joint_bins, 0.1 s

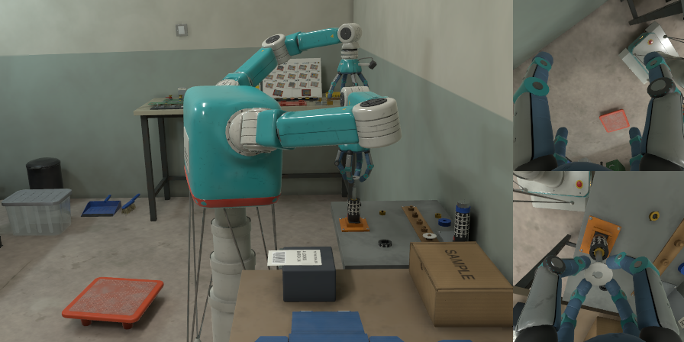R joints 83 71 -63 137 -78 91 -56, 319 -226 145, -1 -1 -100, 76 -65 0, 30, tips 0 -22 123, 22 0 123, 0 22 123, -21 0 123. L joints 113 66 -85 86 -65 99 -46, 489 275 295, 0 0 -100, 0 -100 0, 126, tips 0 73 123, 73 0 123, 0 -73 123, -73 0 123. Torso joints 372. Base. Camera -206 -1588 583, 18 95 -28, 98 -19 -4

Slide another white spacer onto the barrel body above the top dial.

126 127 127 128 125 127 127 31 128 128 128 128 128 128 128 128 128 128 128 128 128 128 128 128 128 128 128 255 128 128 128 128 128 128 128 128 128 128 128 128 128 128 128 128
